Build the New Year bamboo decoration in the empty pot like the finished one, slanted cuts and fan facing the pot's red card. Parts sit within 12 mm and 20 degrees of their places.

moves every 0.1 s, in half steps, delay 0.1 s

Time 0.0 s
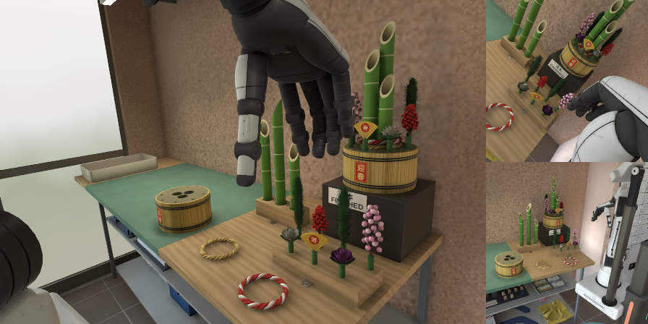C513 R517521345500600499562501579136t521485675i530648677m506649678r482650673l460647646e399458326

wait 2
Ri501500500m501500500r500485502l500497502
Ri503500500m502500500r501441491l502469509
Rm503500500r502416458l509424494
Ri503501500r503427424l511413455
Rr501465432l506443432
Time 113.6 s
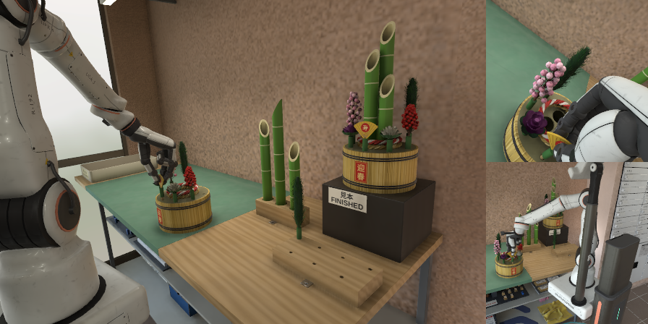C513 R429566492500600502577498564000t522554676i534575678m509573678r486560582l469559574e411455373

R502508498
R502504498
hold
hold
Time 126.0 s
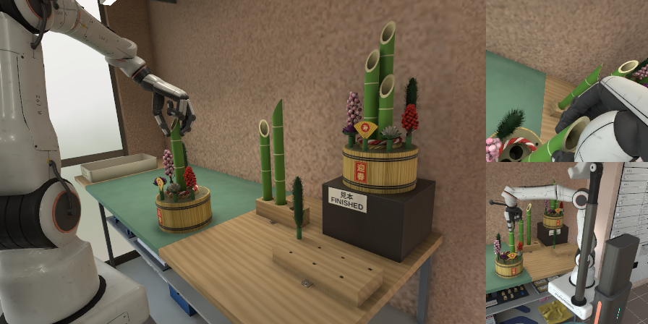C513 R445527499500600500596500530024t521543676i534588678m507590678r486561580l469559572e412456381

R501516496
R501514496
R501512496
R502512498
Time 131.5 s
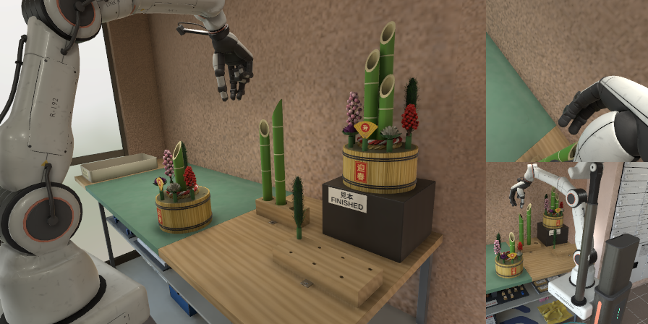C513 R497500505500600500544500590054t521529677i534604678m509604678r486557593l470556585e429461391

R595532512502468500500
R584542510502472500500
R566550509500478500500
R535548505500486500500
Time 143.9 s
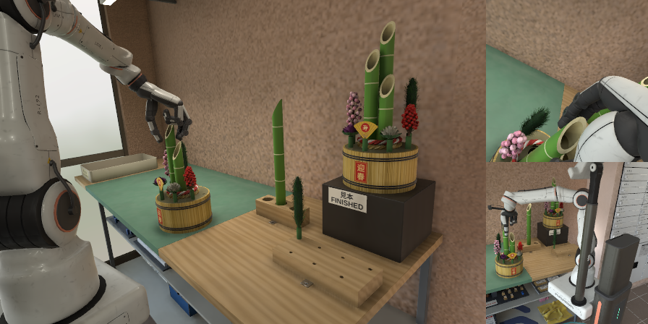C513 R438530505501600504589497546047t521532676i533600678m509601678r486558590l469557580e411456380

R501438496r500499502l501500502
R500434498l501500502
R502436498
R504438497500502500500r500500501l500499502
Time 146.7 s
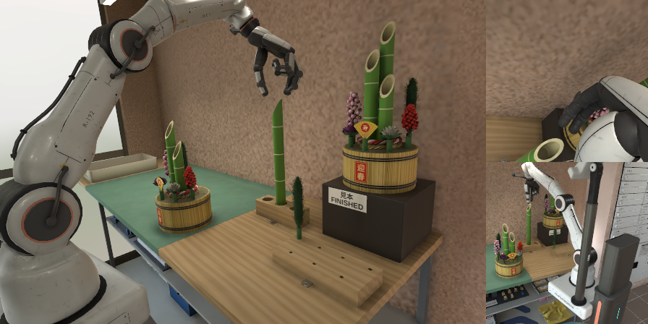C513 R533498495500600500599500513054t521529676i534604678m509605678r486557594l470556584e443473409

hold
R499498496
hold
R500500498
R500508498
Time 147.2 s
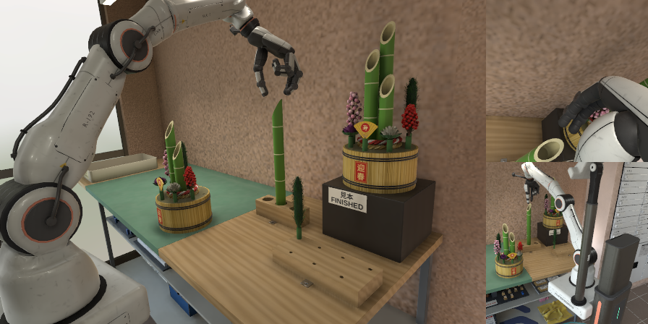C513 R533498495500600500599500513054t521529676i534604678m509605678r486557594l470556584e444473409

R500520498
R498534498
R498544498
R500552498
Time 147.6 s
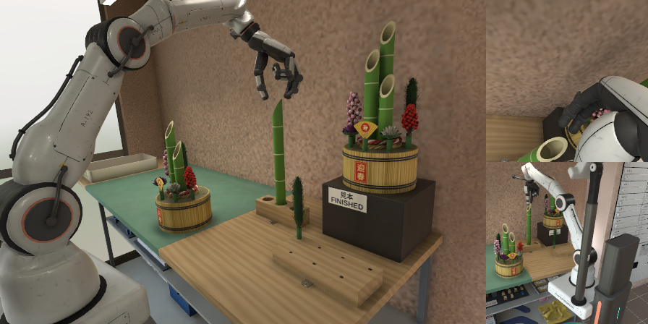C513 R533503495500600500599500513054t521529676i534604678m509605678r486557594l470556584e442472408

R499550496
R499552496
R497548496t500502500i500498500m500498500
R497536496t500507500i500492500m500492500
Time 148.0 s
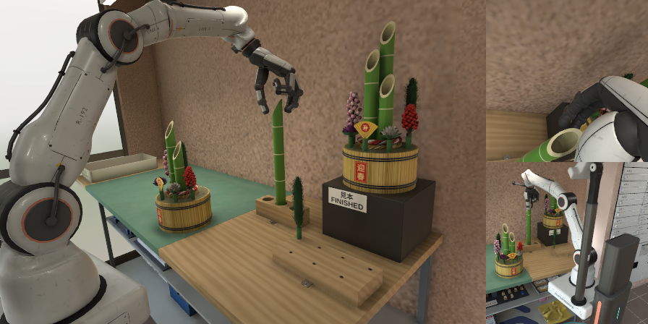C513 R533514495500600500599500513054t521529676i534604678m509605678r486557594l470556584e440469405

R500522498t500511500i500489500m500488500
R500510498t500510500i500488500m500488500
R500506498t500509500i500495500m500495500
Rt500502500i500496500m500496500
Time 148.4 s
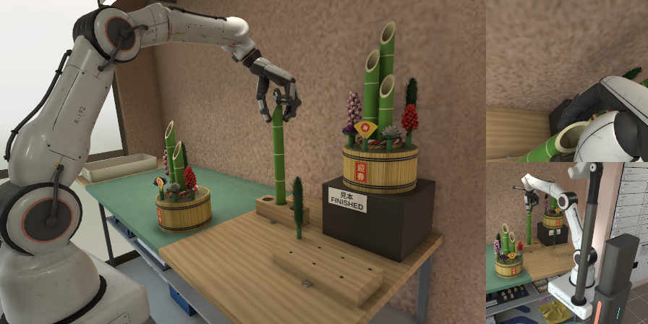C513 R533521495500600500599500513034t521538676i534594678m509594678r486557594l470556584e440468404

Rt501504499i500497499m499497499r500500499
Rt502520494i498488497m499488496r500500496l500500497
Rt504537486i497481493m499482492
Rt504541483i497479492m499481491r500500496l501501496
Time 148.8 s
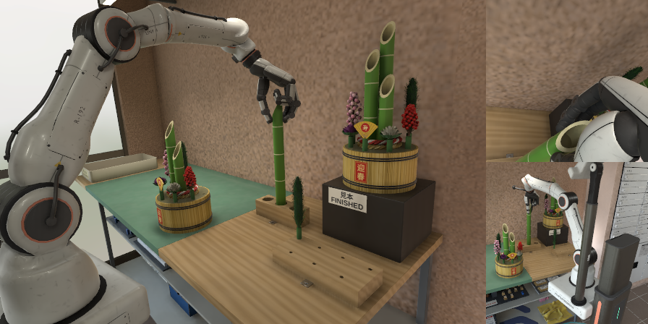C513 R533521496500600500599500513028t521541676i534590678m509590677r486557593l470556584e439468404

Rt504542483i497478492m499480491r500500496l501501496
Rt504541484r500500496
Rr500500496l500501497
Rr500501496l500501497
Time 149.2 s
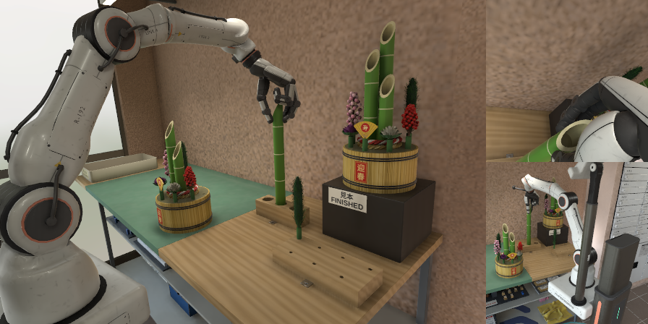C513 R533521496500600500599500513025t521543676i534590677m508589677r486557588l470557579e439468404

hold
Rr499501496l500501497
R497498496
Rr499501497l500501497
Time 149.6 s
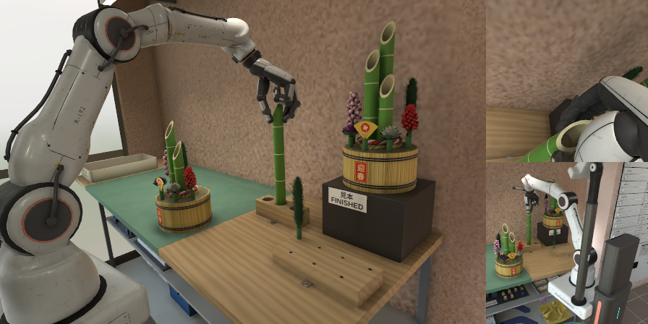C513 R533521496500600500599500513025t521543676i534589677m508589677r486558583l470558575e439468404

hold
Rr500502498l500501498
hold
hold
R498474498r499502499
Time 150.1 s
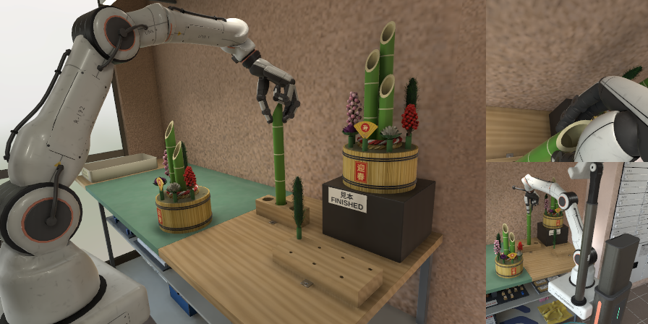C513 R533521495500600500599500513025t521543676i534589677m508589677r486559580l469559572e439468404

R498452498
R500436498
R500436498
R498430498500496500500
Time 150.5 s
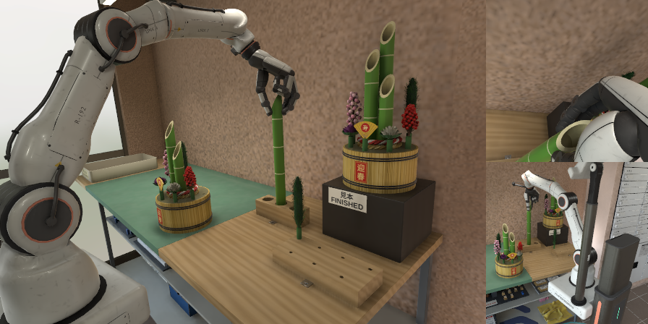C513 R533513495500600500599500513025t521543676i534589677m508589677r485561579l469560572e440469405

R492424499500488500500
R474414502500480500500
R456410504500472500500
R436414507500468500500
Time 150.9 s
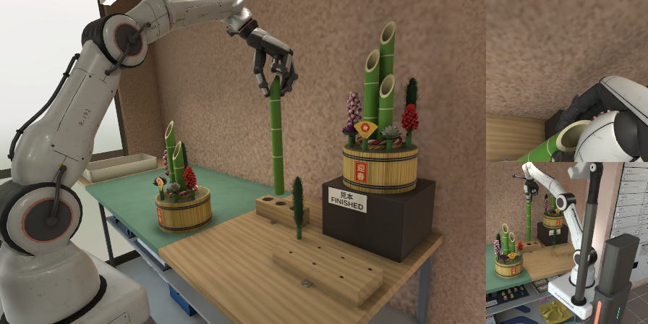C513 R531497496500600500598500521025t521543676i534589677m508589677r485561579l469560572e442471407

R422428507502466502500
R415444511502464502500
R410452509500462500500
R408464509500462500500
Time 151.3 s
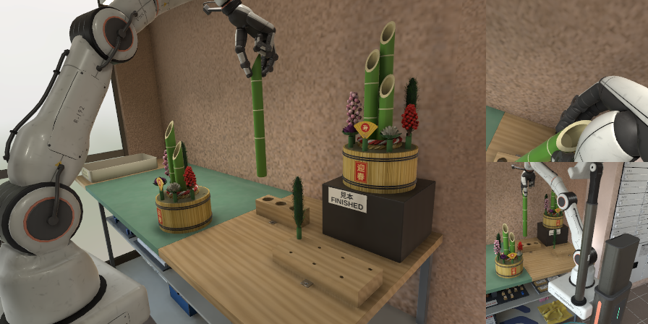C513 R515481498500600500589500545025t521543676i534589677m508589677r485561579l469560572e437468404

R408470509502464502500
R408476509503464504500
R406480510500462502500
R406486510500462502500
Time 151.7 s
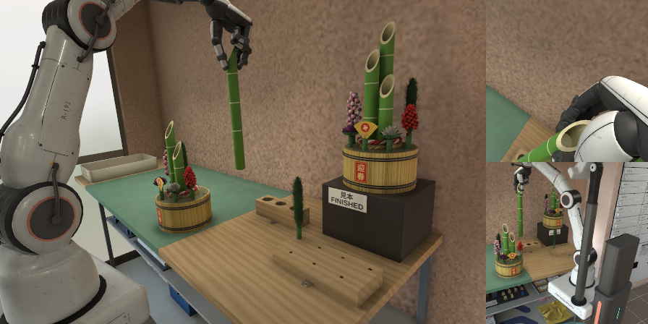C513 R495475501500600500573500568025t521543676i534589677m508589677r485561579l469560572e429463398

R404492510502464502500
R398496509502464502500
R394502509500464502500
R399512511501466504500
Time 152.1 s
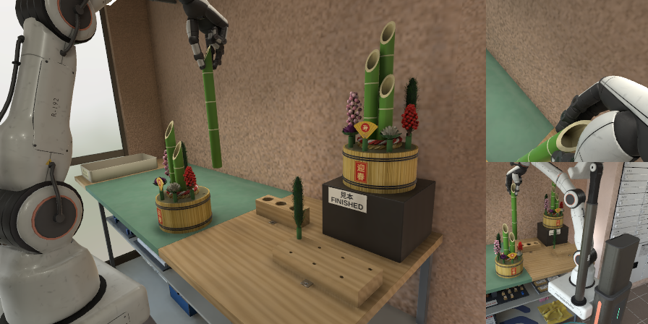C513 R474473505501600500552500586025t521543676i534589677m508589677r485561579l469560572e423459392

R402524510501468504500
R418534506500472502500
R440542505502478502500
R470542500502488502500
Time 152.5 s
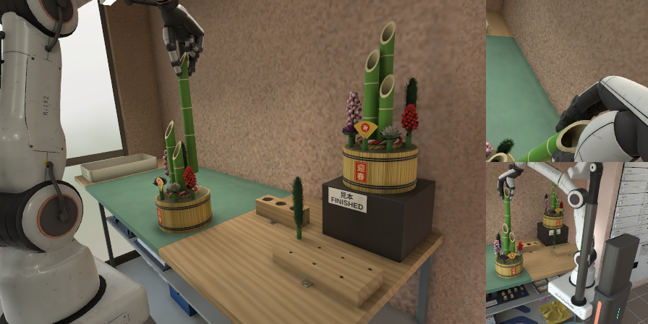C513 R454478507501600499529500596025t521543676i534589677m508589677r485561579l469560572e418457386

R490538497
R499522496500498502500
hold
R502498498
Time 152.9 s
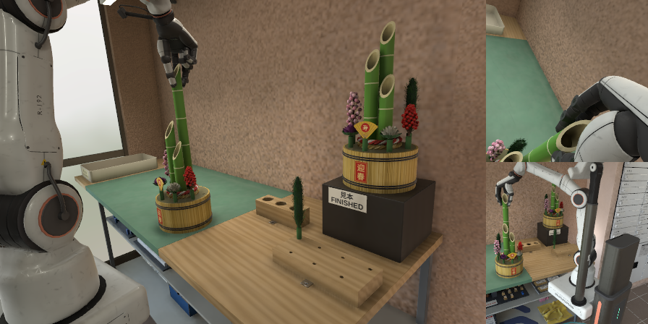C513 R449486508500600500523500597025t521543676i534589677m508589677r485561579l469560572e416457382

hold
hold
hold
R499502490
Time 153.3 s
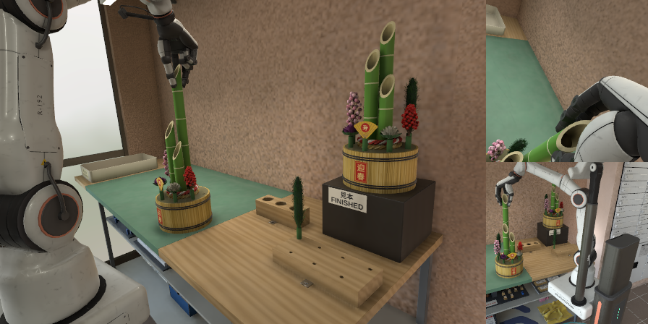C513 R449486508500600500523500597025t521543676i534589677m508589677r485561579l469560572e417457382

R494506487
R494512489
R497516494
R501522496
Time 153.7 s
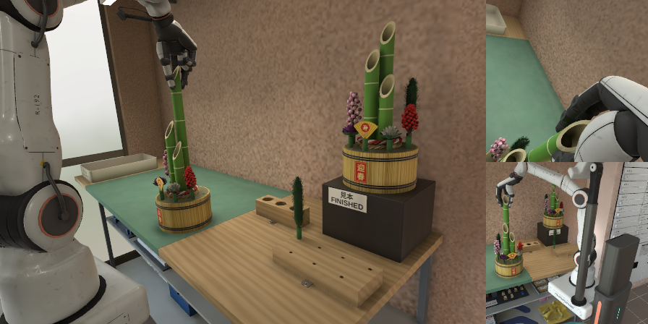C513 R448488507500600500523500597025t521543676i534589677m508589677r485561579l469560572e416456380

R501522496
R502520498
R502516498
R502508498
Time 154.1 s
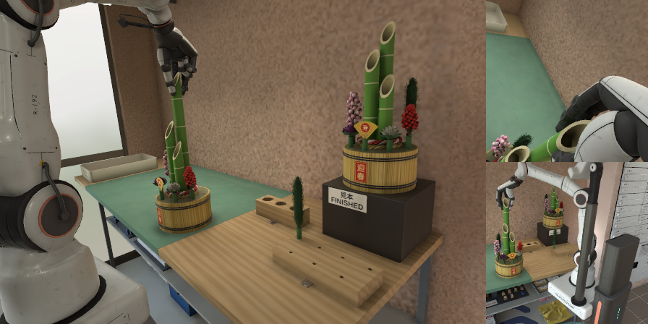C513 R448493507500600500523500597025t521543676i534589677m508589677r485561579l469560572e415456379

hold
hold
R500500498
R502502498
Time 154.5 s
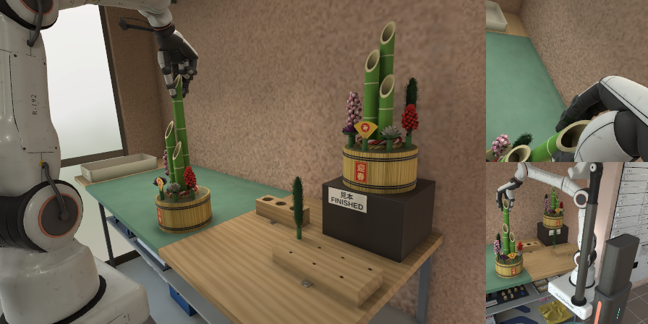C513 R449495507500600500523500597025t521543676i534589677m508589677r485561579l469560572e415456378

R502506498
R502510498
R500512498
R499510496
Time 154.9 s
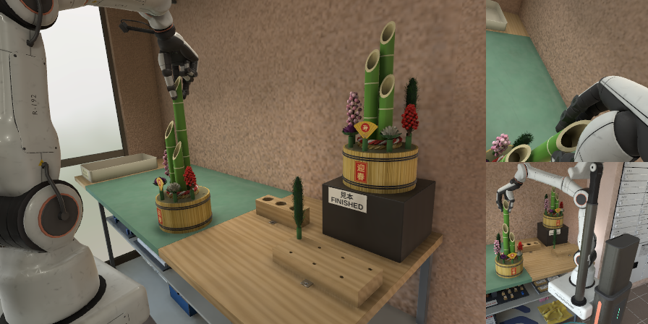C513 R449497507500600500523500597025t521543676i534589677m508589677r485561579l469560572e415456378

hold
hold
hold
R500504498
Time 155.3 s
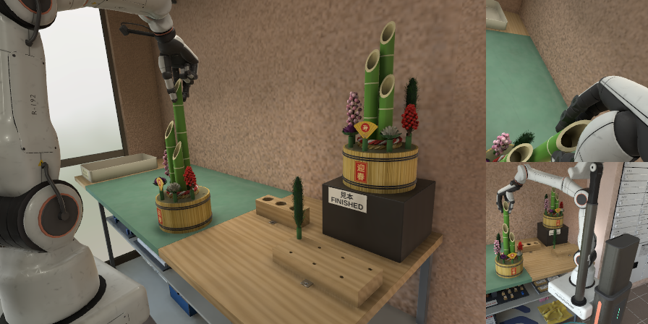C513 R449498507500600500523500597025t521543676i534589677m508589677r485561579l469560572e415456378

R500514498
R500528498
R499538496
R499544496
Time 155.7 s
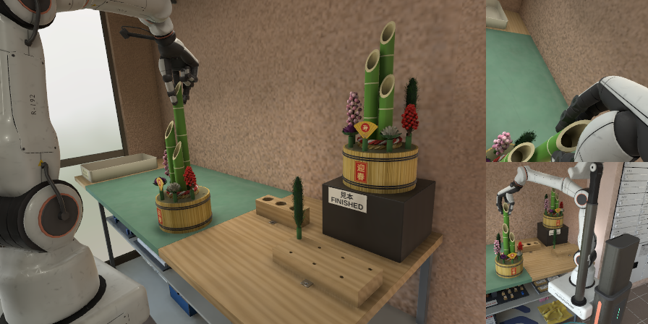C513 R449502507500600500523500597025t521543676i534589677m508589677r485561579l469560572e415456377

R499544496502502502500
R502544498
R502542498
R502528498t503541483i496477492
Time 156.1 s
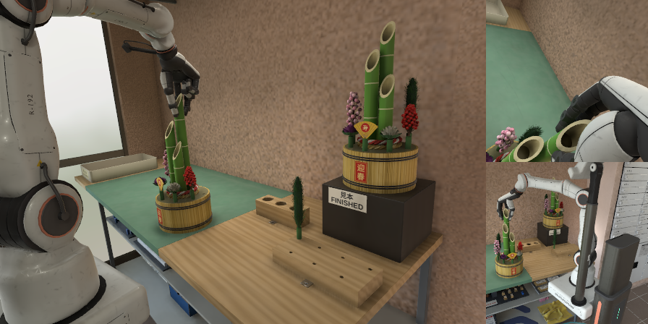C513 R448512507499600500524500597025t521543676i534589677m508589677r485561579l469560572e414456376

R499514496
R499502496
hold
hold
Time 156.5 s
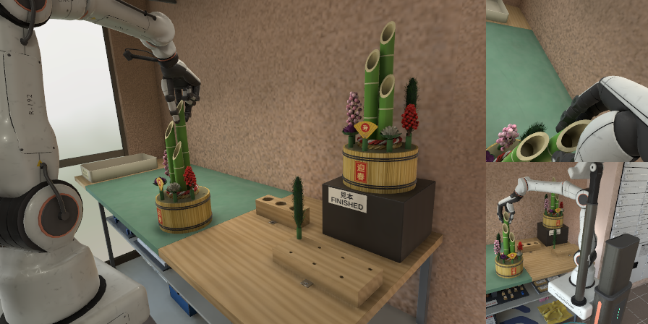C513 R448516507499600500524500597025t520543676i533589678m508589677r485561579l469560572e414455375

Rt502521494i498488497m500490497
Rt500499500i500499500m500499500
Ri500501500m500501500
Rt500499500i500502500m500501500
Rt500499500i500502500m500502500
Rt500498500i500503500m500503500
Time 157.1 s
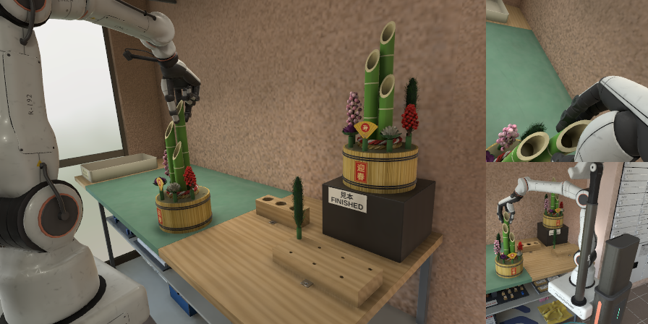C513 R448516507499600500524500597031t520540676i533592678m508592678r485561579l469560572e414455375

Rt501492500i500509500m500509500r500498505l501498505
Ri500508500m500509500l500498504
Rm500506500r500498510l501497508
Rt500499500r500499507l500499505
R502488498r500500505l501500505
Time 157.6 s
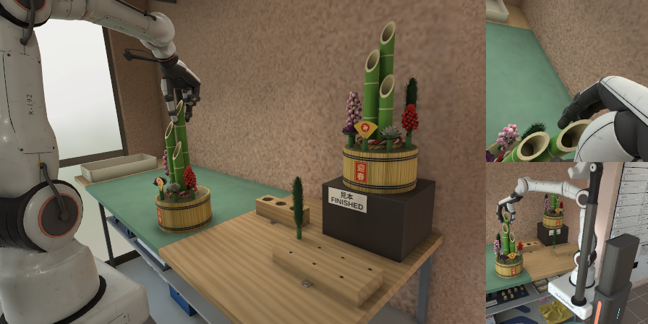C513 R448517507499600500524500597047t521532676i534600678m508601678r485559585l469557577e414456375

R502468498t500500501r500500503l501500502
R500448498r500500503l501500502
R500438498l500500502
R500434498r500499502l500500502
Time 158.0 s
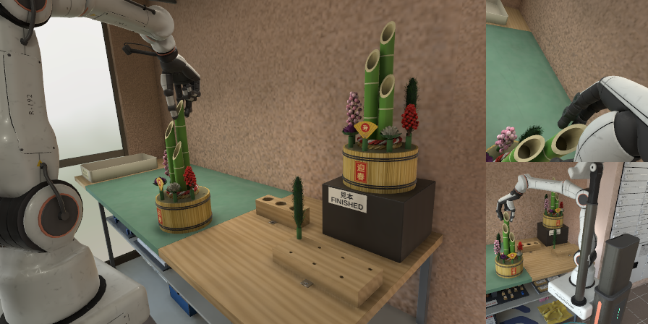C513 R448511507499600501524500597047t521532677i534600678m508601678r486558591l469556582e414456375

R500434498
R501438496r500499501l501499501
R503444495l501499501
R516456487498502500500t500495500i500505500m501505500
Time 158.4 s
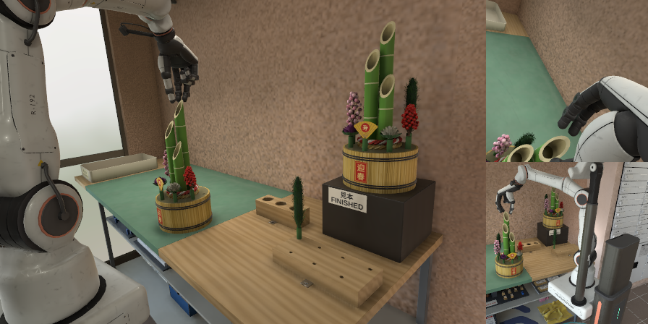C513 R448497507499600501524499597047t521532677i534600678m508601678r486557593l469556584e415456377

R534470473498506500500t500490500i500510500m501510500
R556488455500510500500
R576506440500514500500
R583518435500516500500
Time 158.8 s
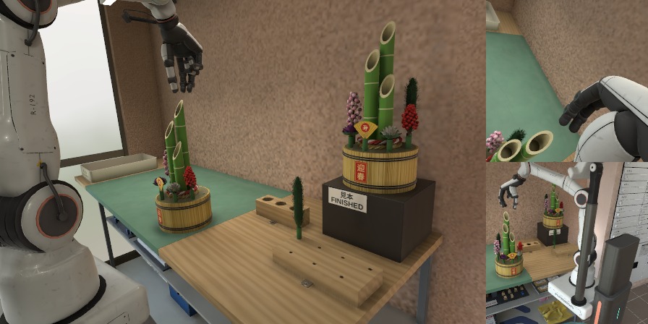C513 R455491502499600500528500596064t521524677i534609678m509609678r486557594l470556584e415456376

R587526433500518500500
R587532433500520498500
R585536435500520498500
R582538437498520498500
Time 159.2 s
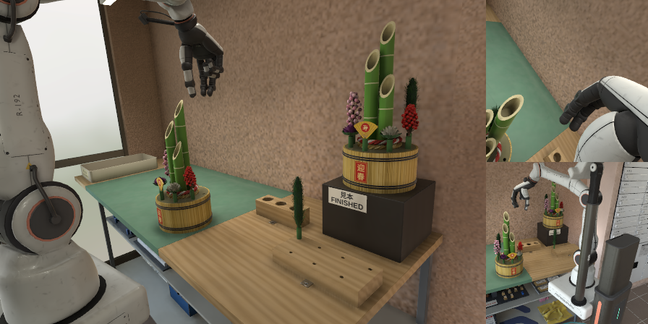C513 R473496488499600501540500591067t521522677i534610678m509611678r486557594l470556584e413455369

R583542435498522498500
R583542435498522498500
R582542437498522498500
R582548437498522498500
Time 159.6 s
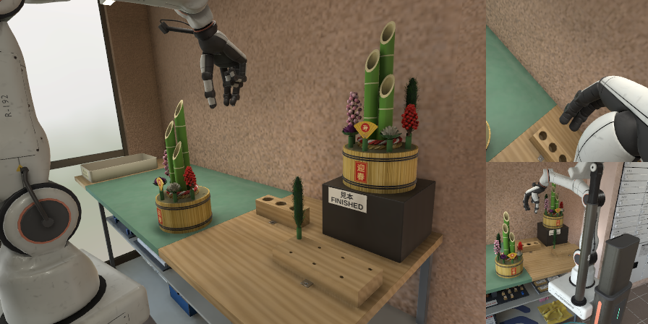C513 R491505474499600501554500584067t521522677i534610678m509611678r486557594l470556584e411455366

R578548440499522496500
R580550440499522496500
R578550440498522498500
R578556440498522498500
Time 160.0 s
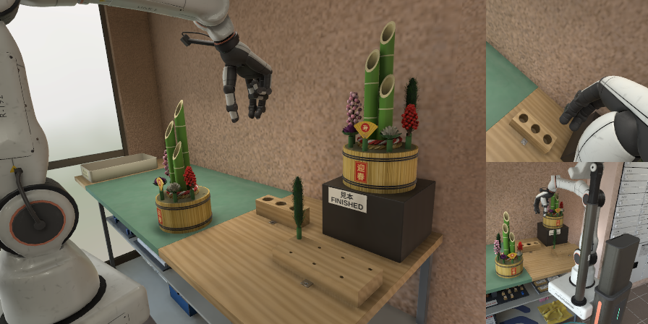C513 R508515461499600501567500574067t521522677i534610678m509611678r486557594l470556584e411455366

R576556442498520498500
R574558443498520498500
R571562445499518496500
R565566450499516496500
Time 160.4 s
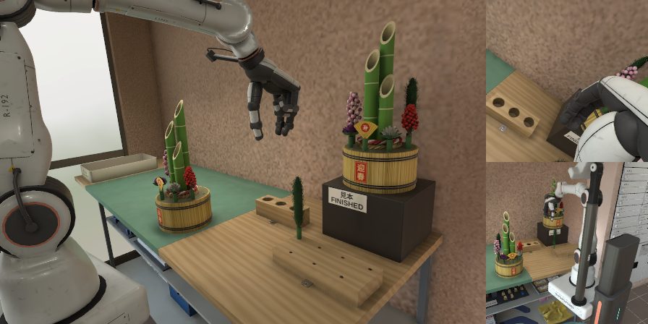C513 R525528448499600500578501563067t521522677i534610678m509611678r486557594l470556584e416455369

R558570455500514498500
R542564470498512498500
R522554483
R505534495499504496500
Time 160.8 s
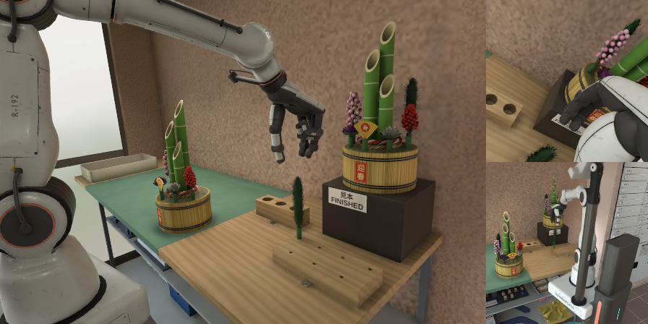C513 R537542439499600500584501555067t521522677i534610678m509611678r486557594l470556584e423456372

R498514498
R498500500500500498500
hold
hold
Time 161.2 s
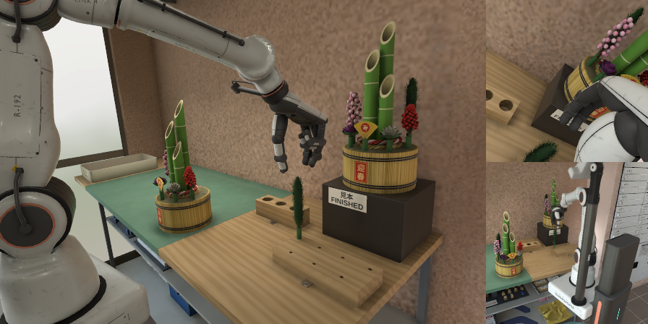C513 R538547438500600500585500553067t521522677i534610678m509611678r486557594l470556584e423456372

R500510500
R500524500
R500544500
R500556498
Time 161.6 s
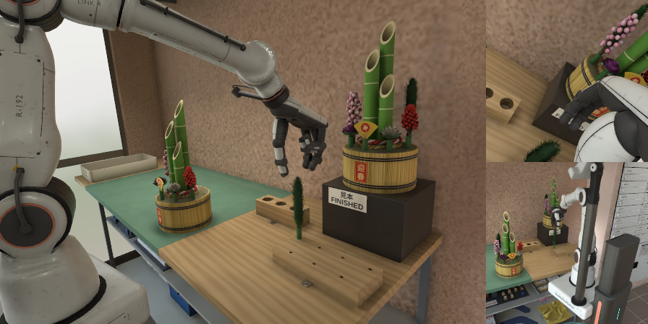C513 R539550438500600500585500553067t521522677i534610678m509611678r486557594l470556584e424456373

R498564498
R498560498t501505500i500497500m500497500
R498544498t501511500i500492500m500492500
R500524498t500514500i500488500m500488500
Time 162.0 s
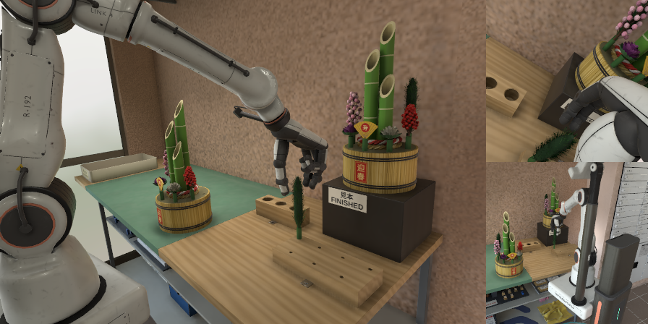C513 R539564438500600500584500553063t521524677i534609678m509609678r486557594l470556584e428457375

R498512498i500488500m500488500
R498506498t500503499i500498500m499499500r500500499
Rt501505498i500498499m499499499r500500496l501501496
hold
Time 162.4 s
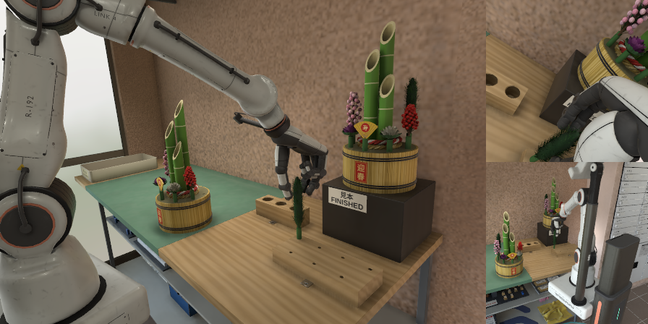C513 R539566438500600500585500553044t521534677i534600678m509599678r486557593l470556584e430457375

R500500500t501506499i499496499m500497499r500500496
Rr500500496l500501497
Rr500501496l500501497
Rr500501496l500501497
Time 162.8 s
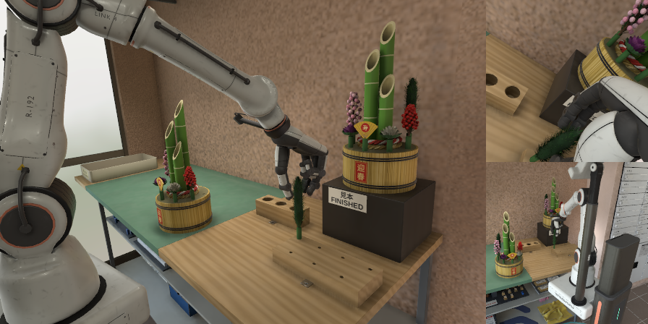C513 R539567438500600500585500553042t522536676i533600678m509599677r486557588l470557579e430457375

Rr500501496l500501497
hold
Rr500501497l500501497
hold
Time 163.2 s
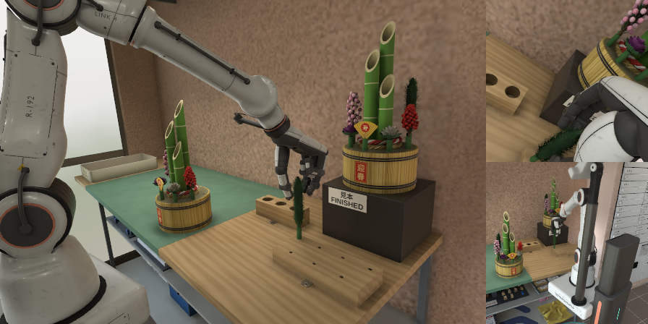C513 R539567438500600500585500553042t522536676i533600678m509599677r486558583l469558575e430457375

Rr500502498
hold
R498500500
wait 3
R498478498
R498456498
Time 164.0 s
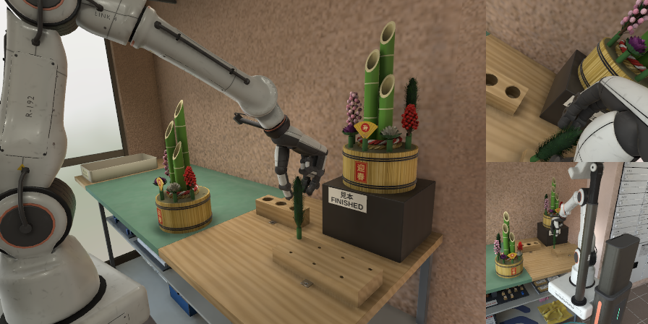C513 R539567438500600500585500553042t522536676i533600678m509599677r486560582l469559574e430457376

R500440500
R496442503
R484440513500494500500
R467442525500490500500
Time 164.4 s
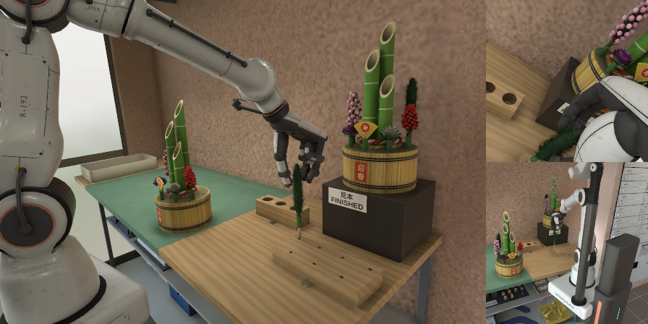C513 R538556439500600500585500553042t522536676i533600678m509599677r486560582l469559574e426457374

R449442540500486500500
R435448550500484502500
R426454557500482502500
R424460560500480502500
